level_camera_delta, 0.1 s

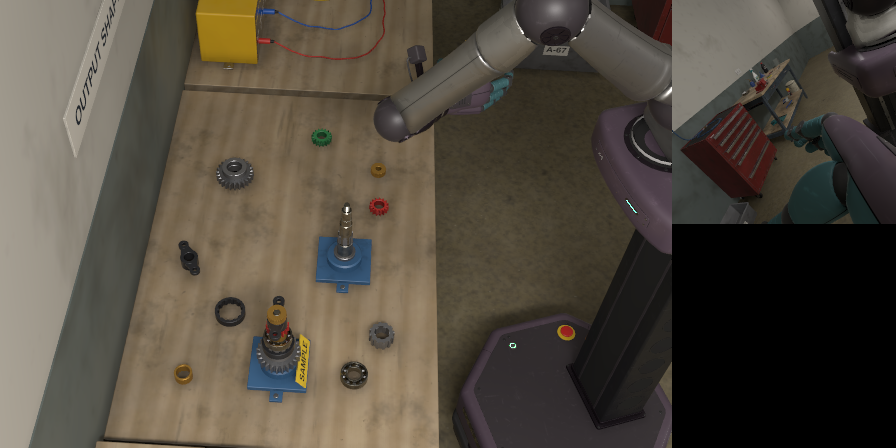R 276 1133 1268, 20 31 93, 98 -11 -17, 96, tips 15 -12 123, 21 106 124, 4 106 125, -13 107 122, -28 104 102. Base. Camera 1536, 2 78 62, 100 -2 0

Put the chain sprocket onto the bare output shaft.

R495501501500500500500 B541483462
